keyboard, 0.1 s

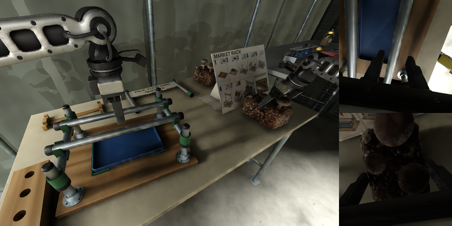R 457 342 546, -17 92 35, 89 0 45, 106. L -138 238 311, 1 100 0, 38 0 -93, 40. Base. Camera 443, 0 60 80, 100 0 0

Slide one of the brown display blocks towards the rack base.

R> a3 s2 x2
